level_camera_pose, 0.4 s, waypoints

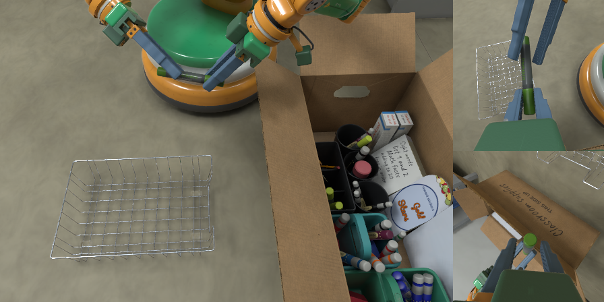R -94 440 482, 69 56 -46, -2 64 76, 36. L -31 451 472, -61 79 4, 9 2 100, 16. Camera 807, 0 82 57, 100 1 0
R476610370569556454498564576036 L492613368439579504509502600016

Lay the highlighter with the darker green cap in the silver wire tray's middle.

R466604378569556454498565576080 L481624358445583498491496600010
